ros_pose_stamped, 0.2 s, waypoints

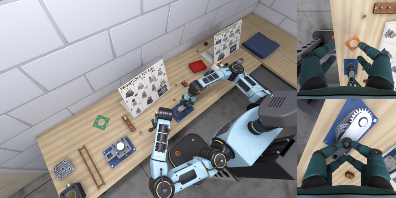R 407 -18 113, 0 0 -100, 79 62 0, 16, tips 18 -15 131, 19 17 131, -19 5 128, -19 -6 127. L 359 303 220, 0 0 -100, 100 -1 0, 53, tips 19 35 131, 19 -35 131, -19 -35 131, -19 35 131. Base. Camera 227 537 1068, 35 -31 -88, -60 -80 4
right_pose: {position: {x: 0.4070, y: -0.0175, z: 0.1128}, orientation: {x: 0.438, y: 0.899, z: -0.001, w: 0.000}}
right_gripper: {position: 0.0156}
right_thumb: {thumb_x: 0.0183, thumb_y: -0.0149, thumb_z: 0.1308}
right_index: {index_x: 0.0186, index_y: 0.0169, index_z: 0.1315}
right_middle: {middle_x: -0.0186, middle_y: 0.0050, middle_z: 0.1277}
right_ring: {ring_x: -0.0186, ring_y: -0.0055, ring_z: 0.1275}
left_pose: {position: {x: 0.3589, y: 0.3033, z: 0.2202}, orientation: {x: 0.710, y: 0.704, z: 0.000, w: 0.001}}
left_gripper: {position: 0.0532}
left_thumb: {thumb_x: 0.0188, thumb_y: 0.0345, thumb_z: 0.1313}
left_index: {index_x: 0.0186, index_y: -0.0349, index_z: 0.1308}
left_middle: {middle_x: -0.0186, middle_y: -0.0347, middle_z: 0.1312}
left_ring: {ring_x: -0.0186, ring_y: 0.0350, ring_z: 0.1306}
base: {forward: 0.0000, left: 0.0000, turn_left: 0.000}

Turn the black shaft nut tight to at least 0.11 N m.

right_pose: {position: {x: 0.3977, y: -0.0208, z: 0.1133}, orientation: {x: 0.662, y: 0.749, z: 0.002, w: 0.001}}
right_gripper: {position: 0.0005}
right_thumb: {thumb_x: 0.0181, thumb_y: 0.0042, thumb_z: 0.1219}
right_index: {index_x: 0.0186, index_y: -0.0121, index_z: 0.1165}
right_middle: {middle_x: -0.0186, middle_y: -0.0120, middle_z: 0.1175}
right_ring: {ring_x: -0.0186, ring_y: 0.0116, ring_z: 0.1173}
left_pose: {position: {x: 0.3590, y: 0.3033, z: 0.2202}, orientation: {x: 0.710, y: 0.704, z: 0.000, w: 0.001}}
left_gripper: {position: 0.0529}
left_index: {index_x: 0.0186, index_y: -0.0353, index_z: 0.1308}
left_middle: {middle_x: -0.0186, middle_y: -0.0344, middle_z: 0.1312}
left_ring: {ring_x: -0.0186, ring_y: 0.0356, ring_z: 0.1313}
